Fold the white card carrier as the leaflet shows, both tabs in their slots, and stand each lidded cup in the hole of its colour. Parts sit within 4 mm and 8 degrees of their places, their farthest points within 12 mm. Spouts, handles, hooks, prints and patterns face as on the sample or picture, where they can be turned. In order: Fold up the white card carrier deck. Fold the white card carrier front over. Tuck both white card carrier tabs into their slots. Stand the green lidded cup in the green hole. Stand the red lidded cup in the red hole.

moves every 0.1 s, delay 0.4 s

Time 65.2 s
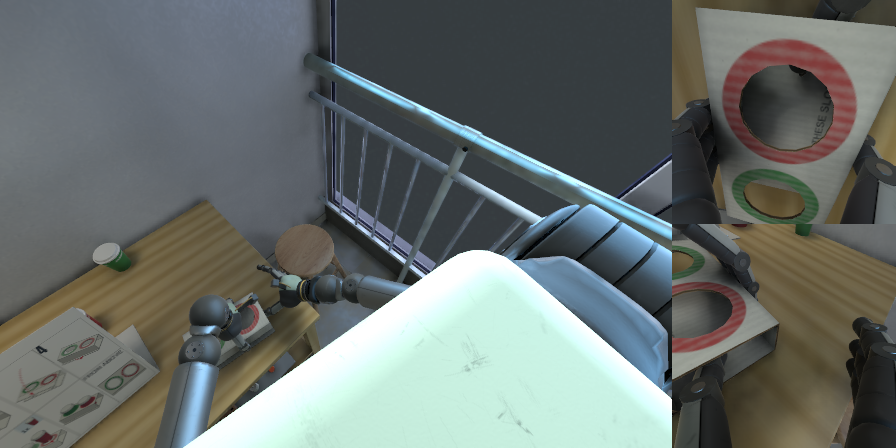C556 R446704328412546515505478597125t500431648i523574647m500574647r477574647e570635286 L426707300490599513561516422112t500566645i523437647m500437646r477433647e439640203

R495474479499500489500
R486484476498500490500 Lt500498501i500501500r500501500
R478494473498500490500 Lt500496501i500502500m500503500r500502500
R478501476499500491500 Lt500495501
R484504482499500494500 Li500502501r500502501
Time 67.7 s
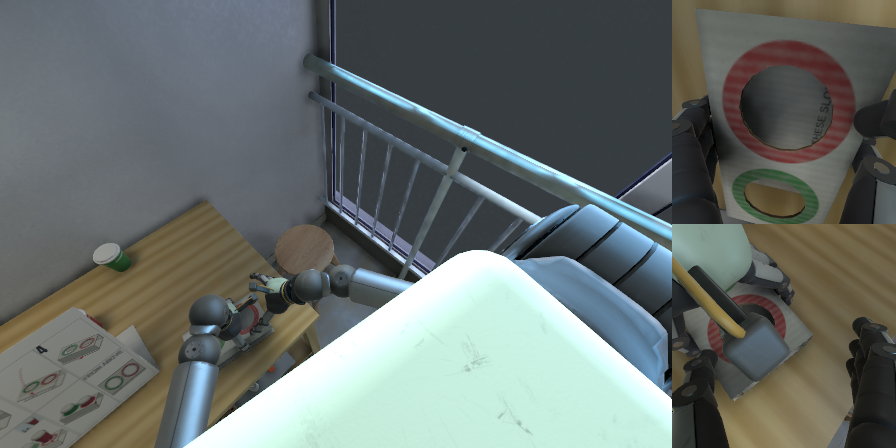C556 R443696316429570508499488599126t500422644i523574647m500574647r477574647e567636286 L425707301490599512561516422125t500570646i523430646m500428646r477427647e438640204

R501516498
Rt500508503
Lt500498500r500501500
Rt500508503 Lt500498500r500502500
hold
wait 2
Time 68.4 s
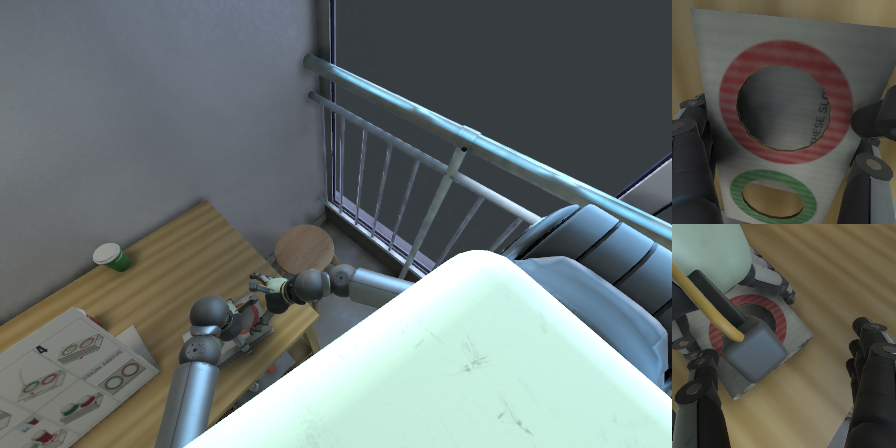C556 R443696315429570507499488599126t500423644i523574647m500574647r477574647e567636286 L425707300490599513561516422126t500576645i523426646m500425646r477426646e438640204

R501514499t500508504 L499500500499500499500r500500501
R501508498508501498500t500509504 L499496499497500497500
R502500498e506499497 L500491499494500495500t500499501
R504488500 L500485497493500494500t500500501
R507476505t500506502 L499480494494500495500t500501500
R513465508t500501500 L495473489499500500500
R521462512t500495498 L491468485505500505500
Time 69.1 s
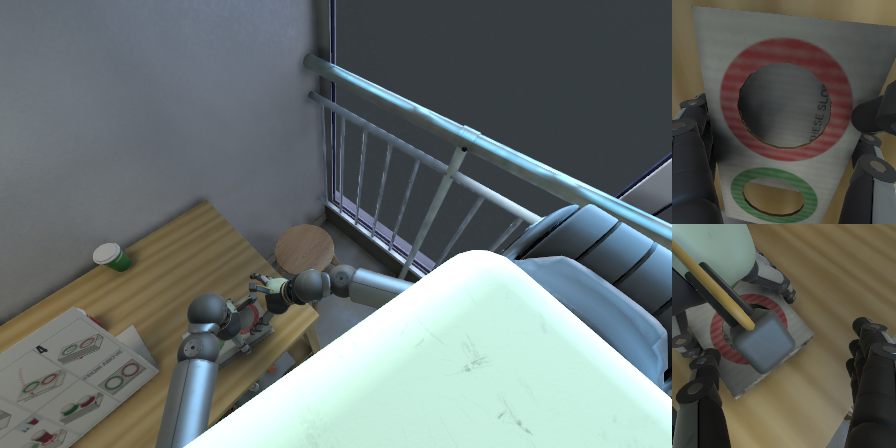C556 R444695315430571508499487599126t500426646i523574647m500574647r477574647e568635286 L426705300494600508561510421126t500575645i523426646m500426647r477426647e442640206

R527467518t500493497 L488466483508498507500r500500499
R532474524 L486467485509495507500t500498500i500502500m500502500r500501499
R537483530e529479521 L482469489509489505500t500495500i500505500m500506500r500505499
R539489533 L478472493508484503500t500492500i500508500m500508500r500507500
R538491532 L474474497508477502500t500496500i500505500m500504500r500505500
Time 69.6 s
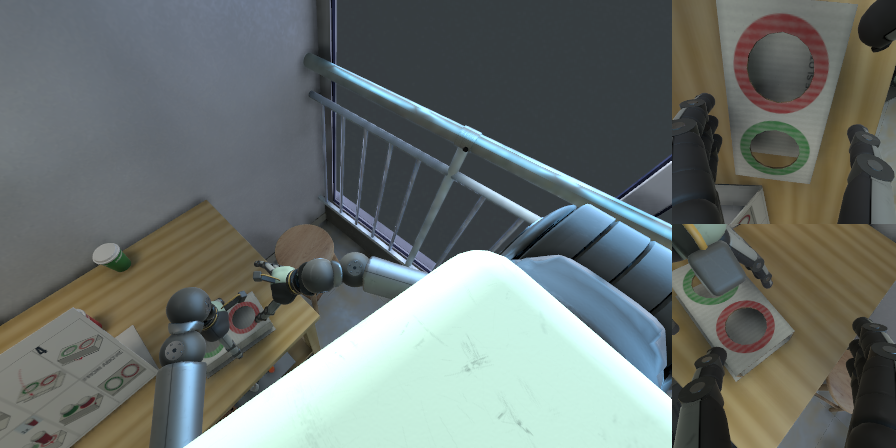C556 R453679320430571513500482598126t500428646i523574647m500574647r477574647e578631289 L422691294492599510562512422126t500576645i523426647m500426647r477427647e443641200

R534492527 L473476499507473501500t500497500i500504500m500504500r500505500e483498499
R525494519 L474479499506475500500t500498500i500504500m500504500e485498502
R516496512 L477482499506478500500t500497500i500503500
R508498505 L483487499504483500500t500497500r500501500
L489491499503489500500t500499500r500502500
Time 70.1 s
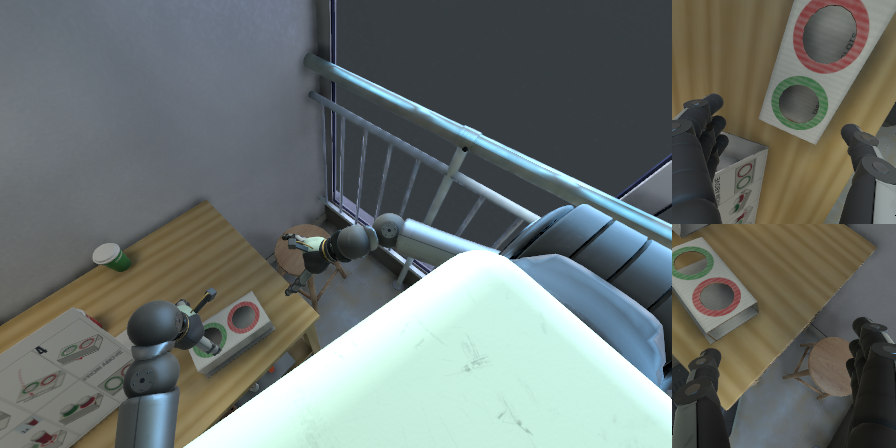C556 R472672337430570513500481598126t500425645i523574647m500574647r477574647e593619297 L410676291481596520582527450117t500569645i523434647m500434647r477435647e435639192

L494496499t500494501i500503500m500503500r500504500
Lt500499500i500500499m500500499r500499500
L500499499500500500500t500497500i500501500m500501500r500501500
Lt500501499i500498500m500498500r500498500
hold
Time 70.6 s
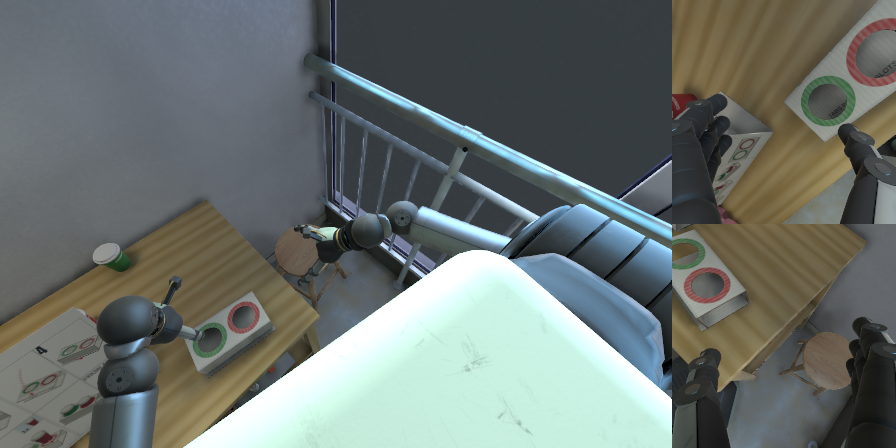C556 R477671340430571513499482598126t500425645i523574647m500574647r477574647e596616299 L402669291476595521593529476109t500565646i523438647m500438647r477439647e430639193

hold
L501500498
R499500499
hold
hold
hold
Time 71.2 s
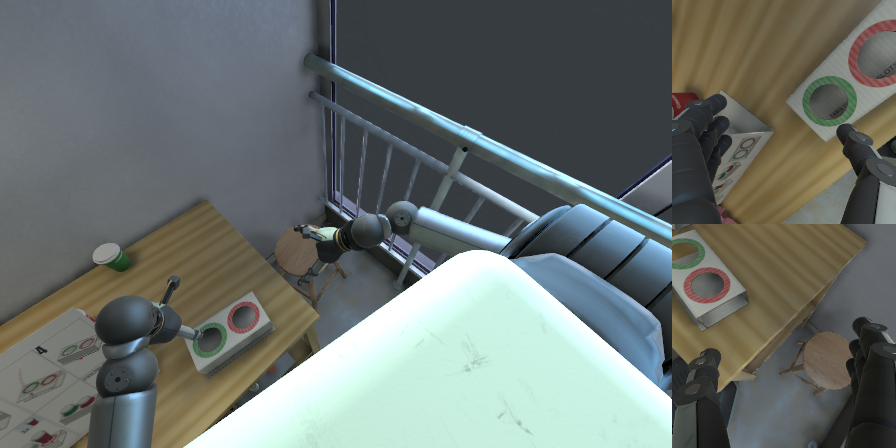C556 R477671340430571513499481598126t500425645i523574647m500574647r477574647e596616299 L402669291476595520593529476110t500564645i523437647m500437647r477437647e429639193

B500500497
B499502487
B498504473
B497507460
B496508449
L500499498 B496510439
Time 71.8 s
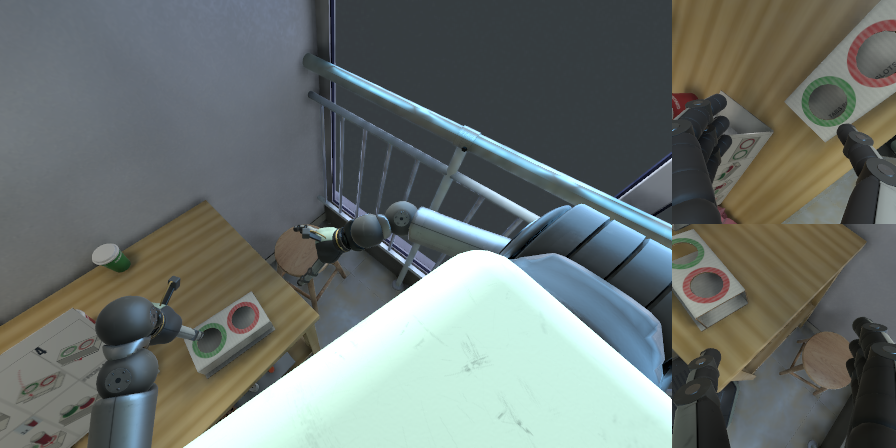C556 R477671340430571513499481598126t500425645i523574647m500574647r477574647e596617299 L402669291476595520593529476110t500564645i523437647m500437647r477437647e430639193

B496511430
B496512427
B495512426
B495512428
B496511430
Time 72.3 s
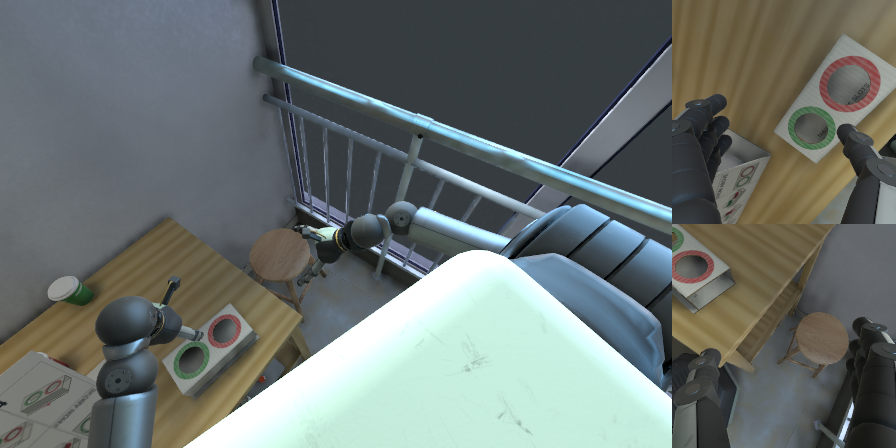C556 R476671340430571513499481598126t500425645i523574647m500574647r477574647e596617299 L402669291476595520593529476110t500564645i523437647m500437647r477437647e429639193

B496510438
B497508448
B497506459
B498504471
B499502485
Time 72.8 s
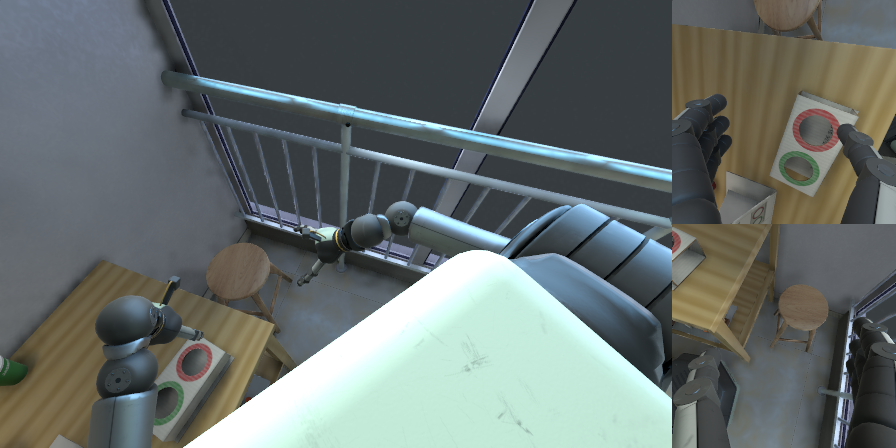C556 R476671340430571513499481598126t500425645i523574647m500574647r477574647e596617299 L402669291475595520593529476110t500564645i523437647m500437647r477437647e429639194

hold
hold
hold
hold
hold
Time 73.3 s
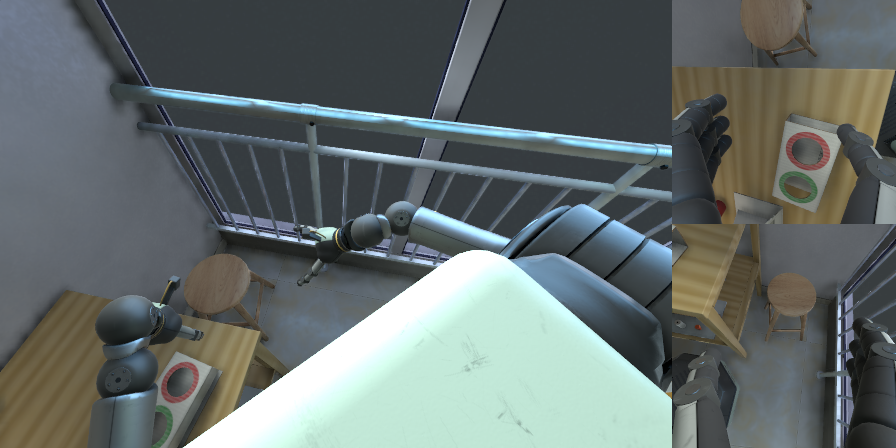C556 R476671340430570513499481598126t500425645i523574647m500574647r477574647e595617299 L402669291475595520593529476110t500564645i523437647m500437647r477437647e429639194

L493500496501497500500
L485500492502492500500
L474501487503486500500
L465501483505482500500
L456502480506478500500
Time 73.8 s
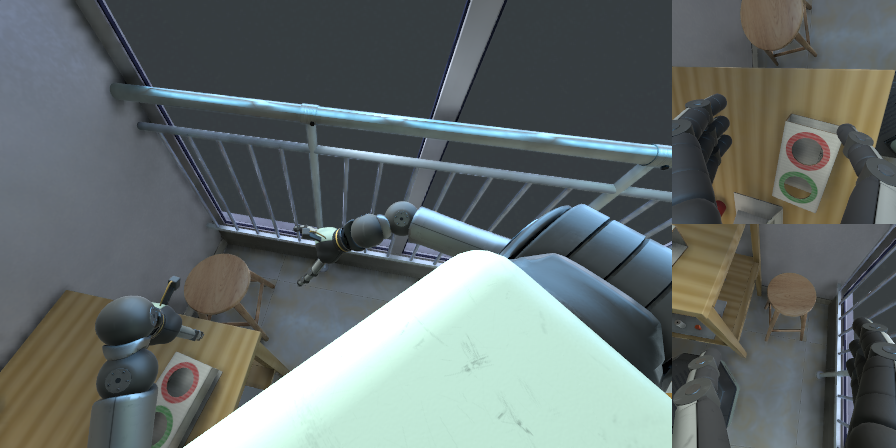C556 R476671340430571513499481598126t500425645i523574647m500574647r477574647e596617299 L401669291475595521593529478110t500564645i523437647m500437647r477437647e429639193

L453502479506476500500
L451502478506475500500
L450502478506474500500
L450502478506474501500
L450502478506474501500
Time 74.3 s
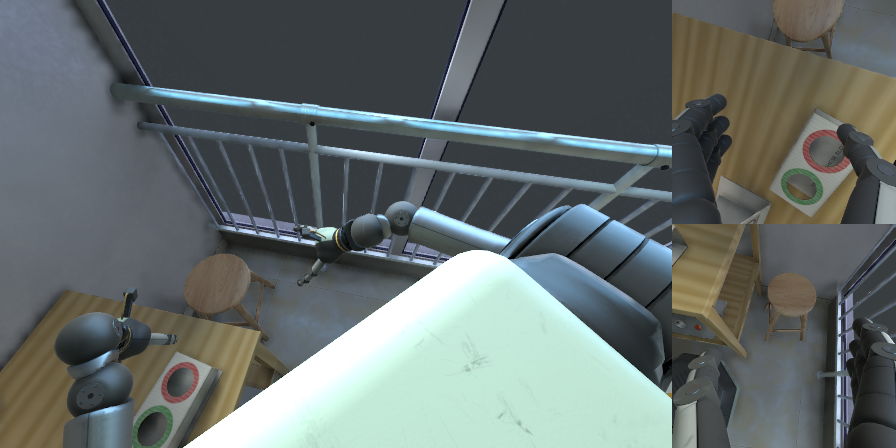C556 R477671340430571513499481598126t500425645i523574647m500574647r477574647e596617299 L381670282469593519595529514110t500564645i523437647m500437647r477437647e429638189

L451502478506475501500
L451502478506475500500
L451501478507474500500
L450501478507474501500
L449502477506474501500
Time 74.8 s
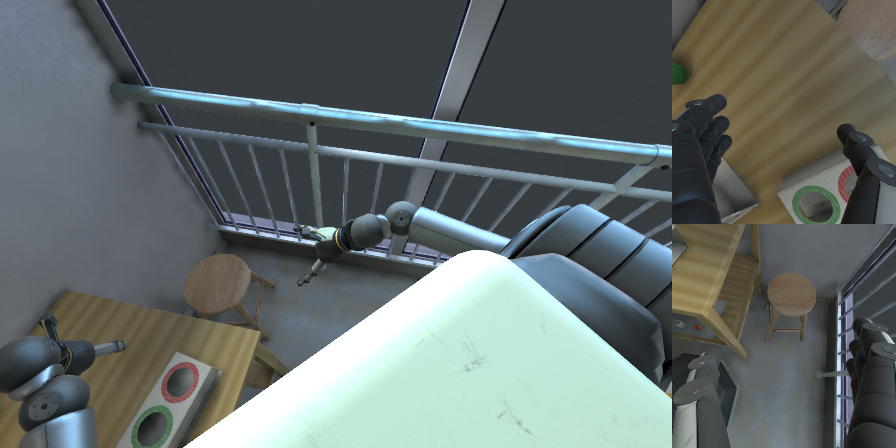C556 R477671340430571513499481598126t500425645i523574647m500574647r477574647e596617299 L354672271461591512577525559110t500564645i523437647m500437647r477437647e427638192

L450502477506475501500
L450501478506475501500
L452501479506475500500
L449501478506474500500
L452501478506475500500e469483520
